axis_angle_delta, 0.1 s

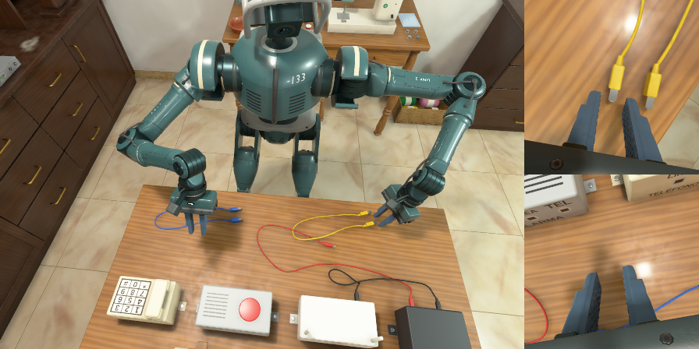R 497 -183 148, 42 0 -91, 0 -100 0, 24. L 360 361 32, 12 -32 -94, -93 -36 0, 24. Base. Camera 790 42 888, -55 -8 -83, -10 99 -2

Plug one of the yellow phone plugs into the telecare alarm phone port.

right position: 0.0 0.0 0.0
left position: 0.0 -0.1 -1.5; rotation: 0.45 0.44 0.78 0.3
base: 0.0 0.0 0.0
